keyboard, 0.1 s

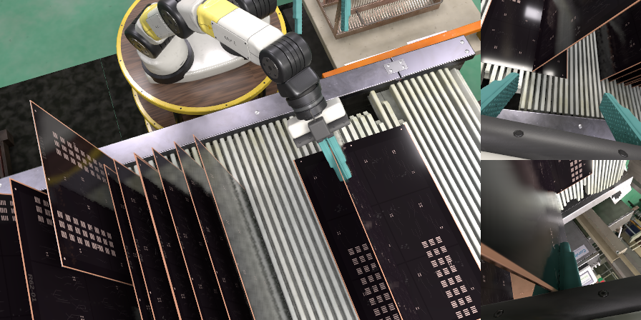R 164 1007 418, 45 64 -62, 89 -35 28, 2. L 155 1095 845, 1 68 -73, -97 -19 -18, 110. Camera 2393, -4 91 41, 100 4 0

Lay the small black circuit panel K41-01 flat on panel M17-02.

R> d23 f6 w7 i1 l2 x1
